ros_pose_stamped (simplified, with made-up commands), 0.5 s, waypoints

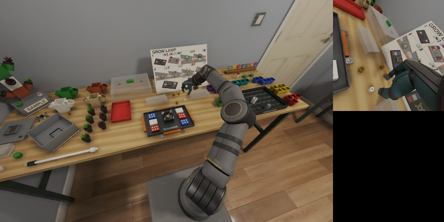R 606 -160 75, 0 0 -100, 86 51 0, 14, tips 12 20 105, 13 58 105, 6 36 62. Base. Camera 16 137 604, 65 -18 -74, -26 -96 0
pose: {position: {x: 0.6062, y: -0.1602, z: 0.0746}, orientation: {x: 0.496, y: 0.868, z: 0.000, w: 0.000}}
gripper: {position: 0.0144}
thumb: {thumb_x: 0.0125, thumb_y: 0.0202, thumb_z: 0.1047}
index: {index_x: 0.0126, index_y: 0.0581, index_z: 0.1052}
middle: {middle_x: 0.0056, middle_y: 0.0364, middle_z: 0.0616}
base: {forward: 0.0000, left: 0.0000, turn_left: 0.000}

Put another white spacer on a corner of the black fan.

pose: {position: {x: 0.6052, y: -0.1600, z: 0.0170}, orientation: {x: 0.495, y: 0.869, z: 0.000, w: 0.001}}
gripper: {position: 0.0147}
thumb: {thumb_x: 0.0124, thumb_y: 0.0204, thumb_z: 0.1046}
index: {index_x: 0.0126, index_y: 0.0574, index_z: 0.1051}
middle: {middle_x: 0.0056, middle_y: 0.0366, middle_z: 0.0611}
base: {forward: 0.0002, left: 0.0000, turn_left: 0.000}
